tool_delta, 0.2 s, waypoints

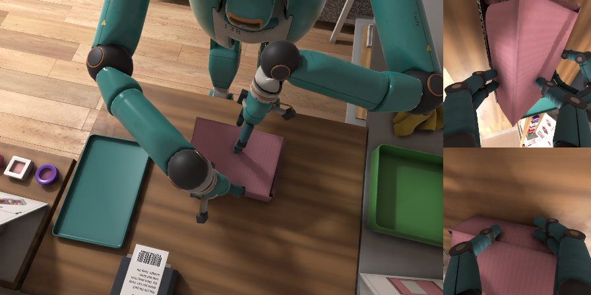R -7 765 205, 25 97 7, -96 24 12, 56, tips 0 -37 145, 12 36 147, -12 36 146. L 40 698 329, -26 95 -19, -25 -26 -93, 64, tips 0 41 146, 12 -40 146, -12 -40 147. Base. Camera 817, -1 92 39, 100 1 0

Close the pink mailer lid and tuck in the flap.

R500501501501501500501t500501500i500500500m500500500 L503502515499500500499t500500500i500502501m500500500 B500500500
